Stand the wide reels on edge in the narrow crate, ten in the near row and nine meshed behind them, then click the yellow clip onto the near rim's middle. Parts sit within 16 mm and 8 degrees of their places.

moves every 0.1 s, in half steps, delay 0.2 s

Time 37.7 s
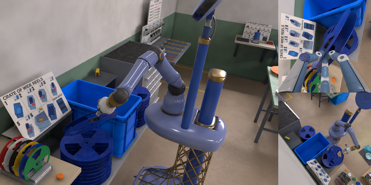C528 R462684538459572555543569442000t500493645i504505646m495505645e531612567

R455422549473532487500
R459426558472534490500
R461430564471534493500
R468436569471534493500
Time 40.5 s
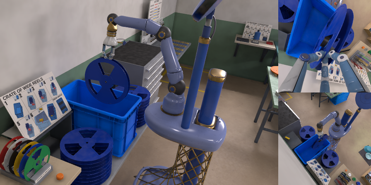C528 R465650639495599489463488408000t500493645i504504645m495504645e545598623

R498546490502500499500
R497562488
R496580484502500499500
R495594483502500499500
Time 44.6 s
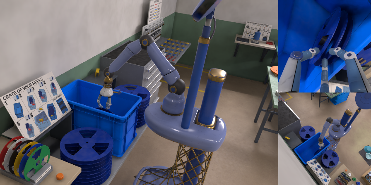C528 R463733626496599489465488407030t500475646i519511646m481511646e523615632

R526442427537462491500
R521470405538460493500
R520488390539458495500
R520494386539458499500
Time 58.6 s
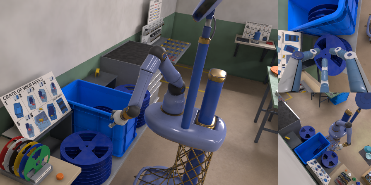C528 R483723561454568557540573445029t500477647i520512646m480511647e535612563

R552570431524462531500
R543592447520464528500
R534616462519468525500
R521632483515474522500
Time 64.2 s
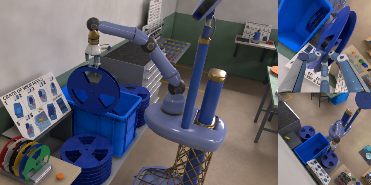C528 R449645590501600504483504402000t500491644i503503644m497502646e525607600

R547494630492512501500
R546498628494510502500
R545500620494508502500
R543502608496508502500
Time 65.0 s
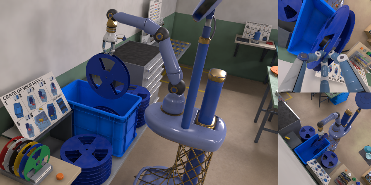C528 R466644640496599490466490407000t500491644i503503644m496502646e542598618

R514522533
R509518522498502501500
R505510511
R502502504
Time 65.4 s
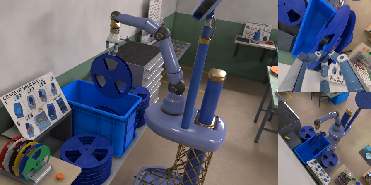C528 R470648650496599489463488408000t500491644i503503644m497502646e544598622

hold
hold
R499512498500498500500
R498530494500496500500
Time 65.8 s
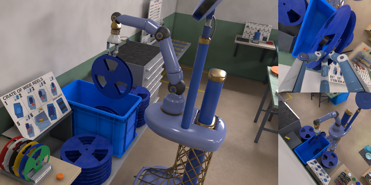C528 R470650652496599488463487408000t500491644i502504644m497502646e544598622

R496548491499494503500
R495562487499492503500
R494582485498490501500
R491598484498490501500
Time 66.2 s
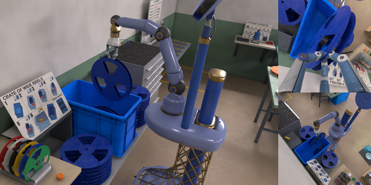C528 R470657651496599488466487407000t500491644i503504644m496501646e545598622

R492604486498492501500
R496604486m540478451
R499606487501498502500
R500606489
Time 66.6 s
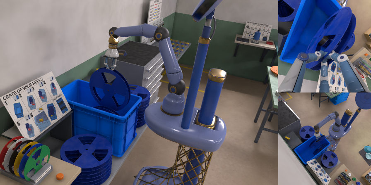C528 R468676648496599486472485405000t500491644i503504644m495501647e542599623

R501606491
R501606491
R501606491
R500606489
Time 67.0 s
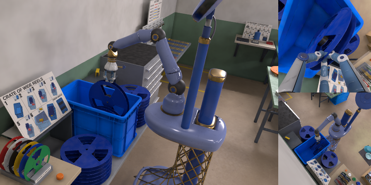C528 R468697646496599486473485405000t500491644i503504644m495501647e537602625

R500606489
R501602491e453540517
R500584489498500501500e462536513
R500560489496500502500
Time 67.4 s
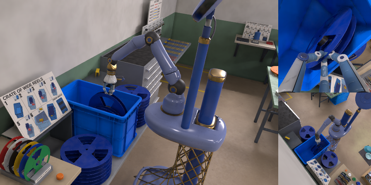C528 R468723644496599486473485405000t500491644i503504644m495501647e529609630

R500542489495500504500
R498532490495502504500
R497526493494502502500m539478452
R498520496496500502500
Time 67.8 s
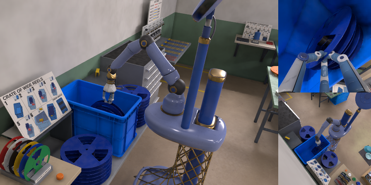C528 R467737642495598483474483405000t500491644i502504644m496502646e523616633

R499518498
R500514500
R500508500
Rt500531476i466477459
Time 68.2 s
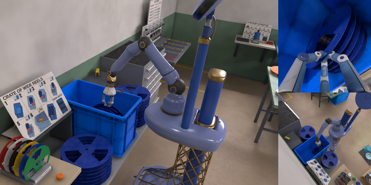C528 R467743640494598481474480406000t500491644i502504644m496501646e521619636

hold
hold
R501496497
R502490499498500501500
R499488503493498503500
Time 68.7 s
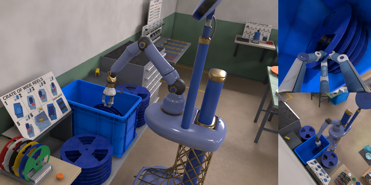C528 R467743641494598481474480405000t500492644i502504644m495501647e521620636

R498490505487494505500
R498498505487496505500
R499502503491498504500
R500506500494500502500
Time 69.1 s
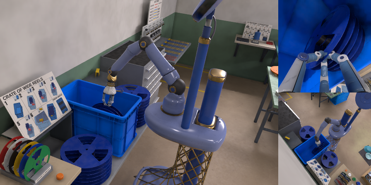C528 R467741641492597475477474406000t500491644i502504644m495501647e523620639

R500510500
R500508500
hold
R502504499
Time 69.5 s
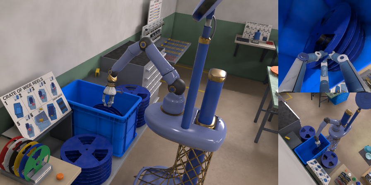C528 R466743641491596472478471407000t500492644i502504644m495501647e523622642

hold
Rt500524483i472481471m534482466
R499506498t500509495i489492492m514493491
Rt500499500i500500501m499500500
Rt500498500i501500500
R502502499t500498500i502500500m498500499
R502490499t500498500i503500499
R502472499502500499500t500494501i507502500m495503499
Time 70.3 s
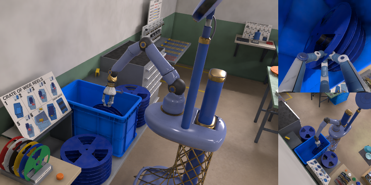C528 R466743641491596472478471407000t500490644i502506644m493503648e523622643

R502428495509500496500t500485501i513505501m488508499
R505390487517496495500t500485502i513505502
R515382463529486497500t500492501i511504502
R523402436537474495500t500500501
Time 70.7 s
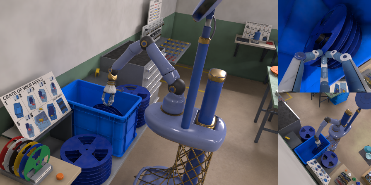C528 R467737641492596474477473406012t500483645i509508644m488505646e525617639

R521438405542468496500t500503501
R517468378542464498500m500501500
R513486363542462502500
R513492358541462505500
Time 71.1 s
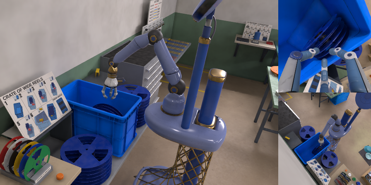C528 R470717629496600498492497400030t500476646i519512646m480511646e534602618

R513494358540462507500
R513496358539462510500
R514500360540464514500
R518508367539464516500
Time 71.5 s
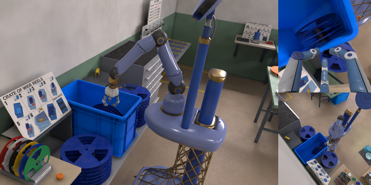C528 R473715605491597522515523404030t500477647i519512646m480512646e538599598

R529528382538464519500e502528395
R539548400534464520500
R547564414533464523500
R552572422532464526500
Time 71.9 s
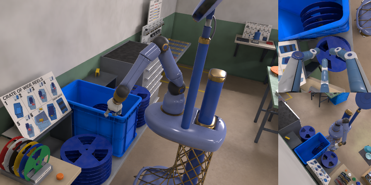C528 R476716575469583546536555425030t500477647i519512646m480512646e538603578

R554576426531464528500
R554578428530464531500
R553582428528462532500
R550586434526464531500
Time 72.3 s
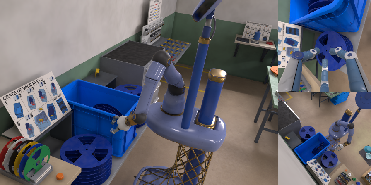C528 R485730557443564552541577451030t500477647i519512646m480512646e541616552

R541604448521468530500
R533624465518474527500
R521634483515480522500
R509634496511484517500
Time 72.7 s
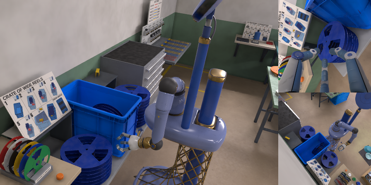C528 R495748543419538544531592477030t500477647i519512646m480512646e551644528

R489616509510488513500
R470586517508492508500
R458550519505498502500
R459524517504500498500
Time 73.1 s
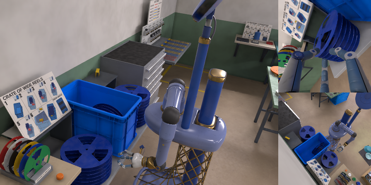C528 R496774540409522536519598489030t500477647i519512646m480512646e558679520

R474508511
hold
R499498503500500500500
hold
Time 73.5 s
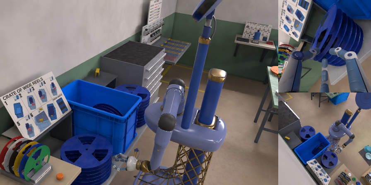C528 R489781543409519536517598493030t500477647i519512646m480512646e555688522

R498500501t500504499i499499500m502499500
R487500505t500506499i497498500m504498500
R472498511t500506500
R463498515t500504500i497498500m504498500
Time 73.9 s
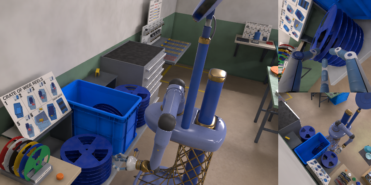C528 R489781544409519536518598493029t500477647i519512646m480512646e555688522

R463498515t500504500i497498500m504497500
R469500513t500505500i497498500
R474500511i497498500m504497500
R482498508t500504500i497498500m504498500
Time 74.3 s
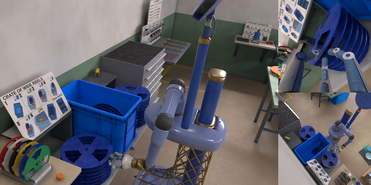C528 R482781546409519536518598493019t500484646i516510646m485509646e551688523

R489498505t500505500i497498500m504498500
R494500502t500505500i496498500m504498500
Rt500499500i496498500m504497500
Ri496498500m504497500
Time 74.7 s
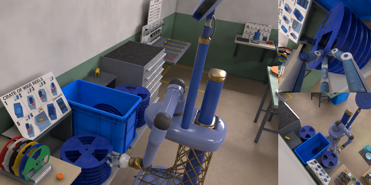C528 R478781548409519536518598493008t500489647i512507646m490506647e549689524

Rt500499499i496497500m505497500
R500496500i496497500
R500480500499500498500i496497500m504498499
R498460496498500496500t500507497i492495495m510494494
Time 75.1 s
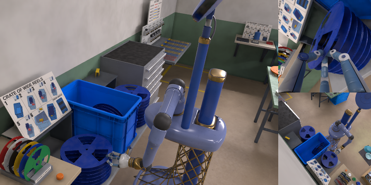C528 R478781548409519536518598493004t500488647i508505647m493504647e549689524

R500436494498502494500t500521488i475485479m527484478
R498414490496506491500t500532476i463479460m538478458
R491390484495510487500t500534472i461478453m540476450
R485372478491516484500t500533473i461478454m540476451
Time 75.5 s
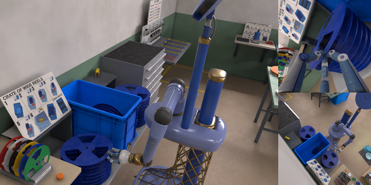C528 R478771547410523536521597492000t500491646i506503646m495503647e549679523

R479364474489524479500i462478455m540476452
R473364470488528477500
R467362473486530476500
R463362474484530476500
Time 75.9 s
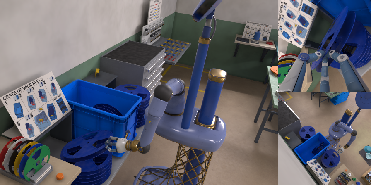C528 R475746543419538545533593481000t500492645i505504645m496503646e545648529

R461362479483530479500
R461362484481530480500
R459362489479532481500
R457362496479532481500
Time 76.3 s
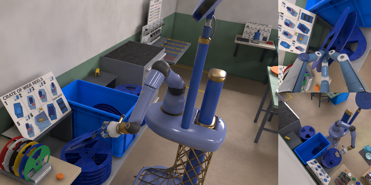C528 R468718539438557554542582462000t500492645i505504645m496504646e539623546

R456368503477532481500
R453372513475534482500
R452382526473534483500
R453396539472534484500
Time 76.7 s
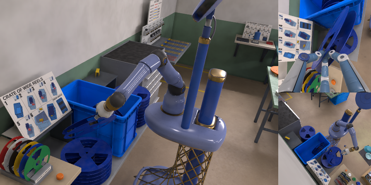C528 R460691538461574555542567439000t500492645i505503645m496503646e536614559

R456406551470534486500
R459412558471534488500t500532474
R463418563472534490500
R468422569471534493500
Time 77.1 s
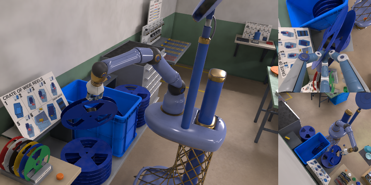C528 R452670547483588544531547417000t500492645i505503645m496503646e528614568

R476428583470536495500
R486434597470536495500
R497444614471536497500
R507452627474536500500
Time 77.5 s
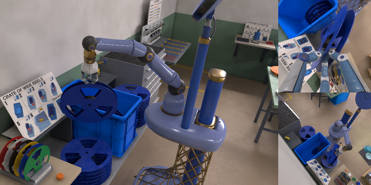C528 R446655562497597525510526404000t500492645i505503645m496503646e520616577

R516458634475534502500
R523464633477530503500
R529474633482526503500
R537482632486520502500
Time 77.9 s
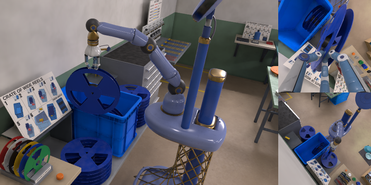C528 R448645588500600506485506401000t500492645i505503645m496503646e523609595

R544490631488514503500
R545494631492510501500
R546498628494508502500
R548500625494508502500
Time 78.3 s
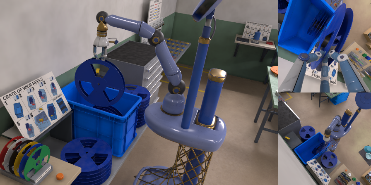C528 R456643615498600495472495404000t500492645i505503645m496503646e534601608

R546500617494508502500
R542502606496506500500
R536508591496506500500
R530514578496504502500
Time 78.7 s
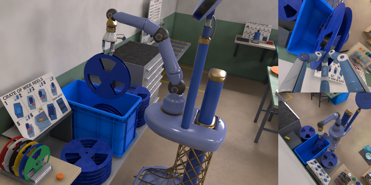C528 R466643640496599490467490406000t500492645i505503645m496503646e541598616

R524522564498504501500
R518526549
R513524531500502500500
R508516520
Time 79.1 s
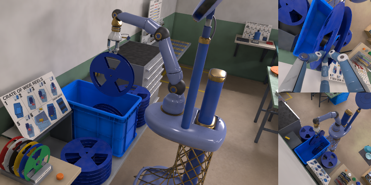C528 R471647656496599488464487408000t500492644i505503645m496503646e543599622

R506508510500502500500
hold
hold
hold
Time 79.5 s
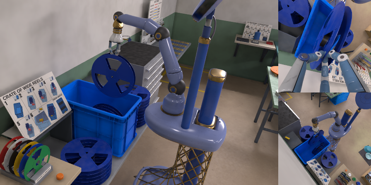C528 R473651660495599487463487408000t500492644i505503645m496503646e544599624

hold
hold
R498512496
R497528493
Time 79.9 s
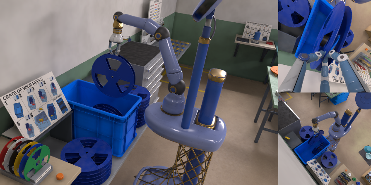C528 R473650660495599488463487408000t500492644i505503645m496503646e544599624

R497548488498502501500
R496562486498504501500e501496487
R496582484500504500500
R493596483500504500500
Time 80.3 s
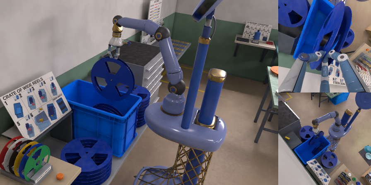C528 R472658658495599487462486408000t500492644i505503645m496503646e544598623

R496604484500504500500
R498604486501504502500
R500604489
R501604491
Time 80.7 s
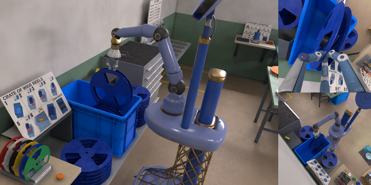C528 R471679655495599487460486409000t500492644i505503645m496503646e542599622

R501604493
R501604493
R501606493
R501606493
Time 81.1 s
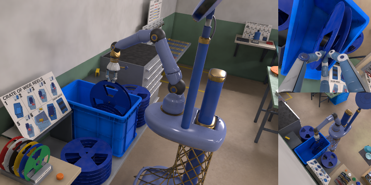C528 R471702653495599487460486410000t500492644i505503645m496503646e538602624

R501606493
R501600491
R500582489
R498560486496500502500
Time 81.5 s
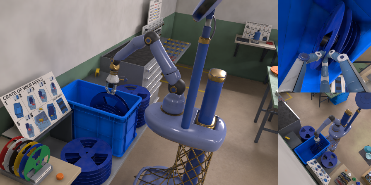C528 R471725651495599487460486410000t500492644i505503645m496503646e529608629

R498542484487500505500
R497532488476500510500
R498524496469502513500e512530566
R500518504463500515500m539476452e521536576
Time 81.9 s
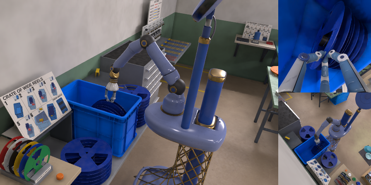C528 R471738648493598481460480410000t500492644i505503645m496503646e524615634

R500510506462500518500t500531475
R501502508464500517500
R502498504474500511500
Rt500528478i464478459m538476456
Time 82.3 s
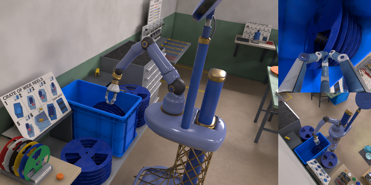C528 R470741648483589458463455419000t500493643i505504645m496504646e527622648

R500498496506502498500t500525482i466479465m535477462
R500498494521502493500t500522486i470481471m532479468
R499498492530500488500t500519489i473483476m528481474
R498500494533500486500t500515491i477485481m524484479
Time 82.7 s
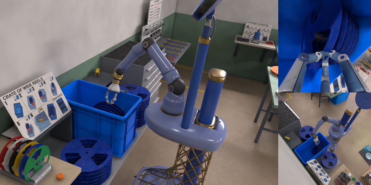C528 R470741648482588456464452420000t500493643i505505646m496505647e529625653

R498500494531500487500t500516491i478486482m524484480
R498500496528500489500i477486481m525484479
R499504498518500492500t500518489i476486480m525484478
R498504501i475485479m526484477
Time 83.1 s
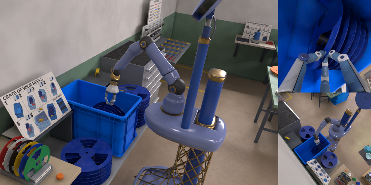C528 R470742647489596474461472412000t500492645i506504646m496504647e524619640

R500504500t500519488i474485478m527483476
Rt500520488i474484477m528483475
Rt500520487i473484476m529482474
Rt500521486i472483475m529482472
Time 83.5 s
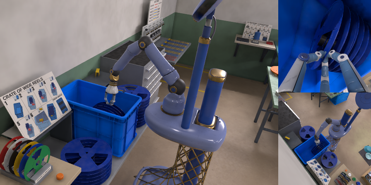C528 R470742647492598482460480410000t500492645i506504646m496504647e521618635

R500506500502500499500t500517490i478487482m524485480
Rt500506497i492495495m509494495
R502506499t500499500i501500500m499500500
Rt500498500i501500500m499500500
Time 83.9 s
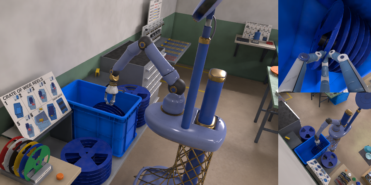C528 R470742647493598483460481410000t500492644i506504646m496504647e521618635

R500502500t500498500i501500499m498500499
R500490500t500498500i501500499m499500499
R500472500t500494500i505503499m495503499
R502428495507496497500t500486501i510506500m486507499
